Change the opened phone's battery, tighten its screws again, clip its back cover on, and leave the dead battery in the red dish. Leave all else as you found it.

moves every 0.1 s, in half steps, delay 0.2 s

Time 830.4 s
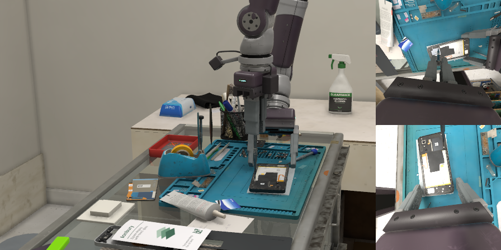C515 R544615587488580441402500521084e575504622 L533589565499600500562500579014e560468555

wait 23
L504496500
hold
hold
hold
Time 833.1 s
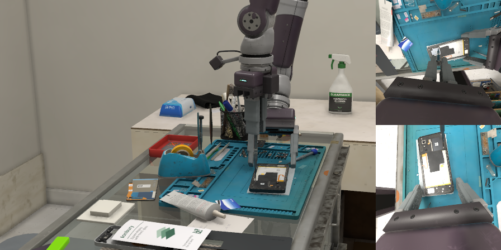C515 R544615587488580441402500521084e575504622 L533588565499600500562500579014e561468555

hold
hold
hold
hold
L502500500
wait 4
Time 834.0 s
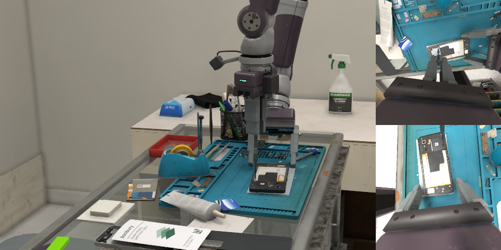C515 R544615587488580441402500521084e575504622 L533589565499600500562500579014e560468555

hold
L502496500
L502494500
hold
hold
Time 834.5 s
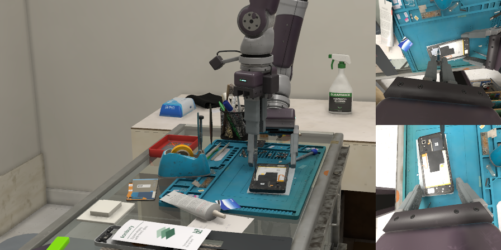C515 R544615587488580441402500521084e575504622 L533588565499600500562500579014e561468555

hold
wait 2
L502500500
hold
L502500500
